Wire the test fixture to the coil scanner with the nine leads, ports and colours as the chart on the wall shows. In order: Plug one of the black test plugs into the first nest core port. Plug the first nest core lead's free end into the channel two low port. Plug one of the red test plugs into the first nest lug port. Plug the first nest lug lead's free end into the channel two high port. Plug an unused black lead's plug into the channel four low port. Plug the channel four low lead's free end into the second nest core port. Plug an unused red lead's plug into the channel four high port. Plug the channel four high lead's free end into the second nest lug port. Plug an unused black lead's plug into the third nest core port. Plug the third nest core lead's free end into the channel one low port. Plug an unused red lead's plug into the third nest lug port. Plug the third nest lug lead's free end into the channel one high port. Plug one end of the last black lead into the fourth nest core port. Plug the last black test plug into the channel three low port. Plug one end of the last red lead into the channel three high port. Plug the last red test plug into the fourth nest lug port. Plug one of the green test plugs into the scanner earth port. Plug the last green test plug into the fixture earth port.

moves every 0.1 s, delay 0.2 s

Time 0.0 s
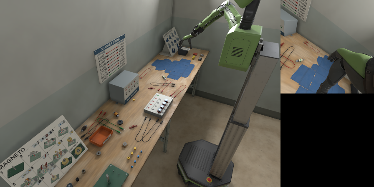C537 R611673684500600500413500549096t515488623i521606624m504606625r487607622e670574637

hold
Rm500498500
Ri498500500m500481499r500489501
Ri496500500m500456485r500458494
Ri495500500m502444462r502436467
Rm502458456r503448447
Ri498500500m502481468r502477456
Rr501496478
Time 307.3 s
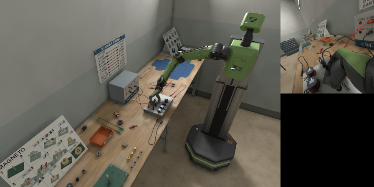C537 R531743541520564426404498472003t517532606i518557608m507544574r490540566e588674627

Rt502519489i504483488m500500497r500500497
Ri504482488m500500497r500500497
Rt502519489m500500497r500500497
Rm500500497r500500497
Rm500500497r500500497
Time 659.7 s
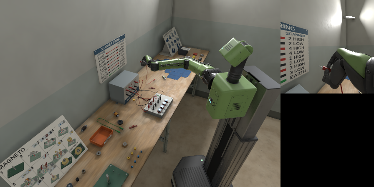C537 R500682607439565546522458588000t519535606i519555608m506545562r489543555e595673579

R498526461482505501500t501515492i504484488
R497527464482505499500t500511494i503487491
R496528468483506498500t499507497i502491494
R494529475483507496500
R490529482484507494500
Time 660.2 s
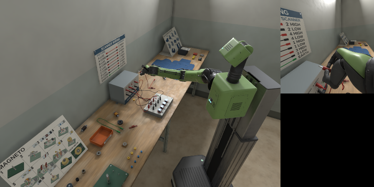C537 R499696585441576527531490594000t519535606i519555608m506545562r489543555e584693565

R487529491484508492500
R485530498485509492500
R486528500487508493500t500509496i502490493
R489525501490506493500t501511495i503489492
R492520501492504495500t501513494i503487491
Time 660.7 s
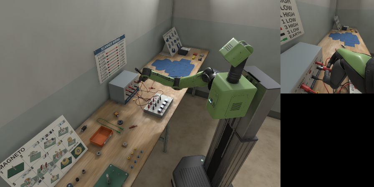C537 R494713578454588511546513588001t518535606i519555608m506545562r489543555e570698551

R494515500494503496500t501515492i503485489
R497508499497502498500t501514493i503486490
Rt500509496i502490493
Rt500507497i501491494
hold
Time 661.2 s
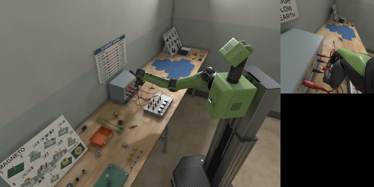C537 R490722578462592503553519583001t518535606i519555608m506545562r489543555e565697547

Rt500508496
R500500500
R499500501
R497500502499499499500
R495499503498499499500
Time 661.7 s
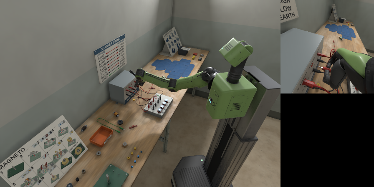C537 R490722578462592504553518583001t518535606i519555608m506545562r489543555e565697547

R494499503498499499500
R495500503498498499500t501509495i502491495
R495500503t501511494i502489494
R495501503t501513493i503488493
R495501502t501515492i502486491
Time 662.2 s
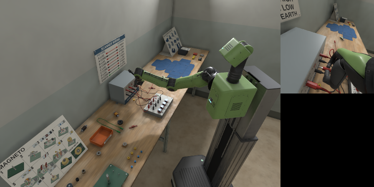C537 R488721580464593500551520584001t518535606i519555608m506545562r489543555e562694546

R494501502499500501500t501517490i501484489
R495502502t502519489i504482488
R496502502500499501500t502520488i504482487
R496502501i504481487
R496502501500499501500
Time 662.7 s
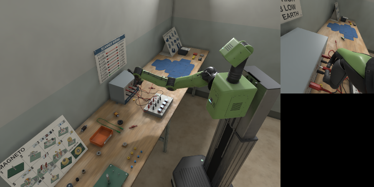C537 R486721581463593500551521583000t518535606i519555608m506545562r489543555e561693546

R496502501
hold
hold
hold
R500501500499500499500
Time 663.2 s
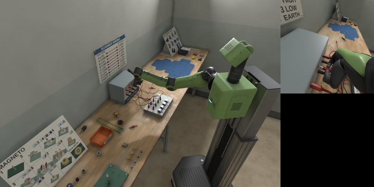C537 R486721581462592500550521584000t518535606i519555609m506545562r489543555e561693546

R502500499499501498500
R501501498
R499502498
R498502499500499500500
R497501500
R496501501500499501500
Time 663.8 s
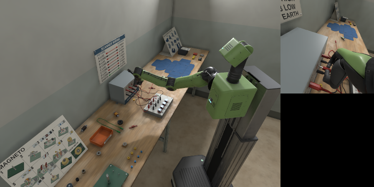C537 R487722580463593499551521583000t518535607i519555609m506545562r489543555e561693546

R496502502
R497502501
hold
hold
R497501500
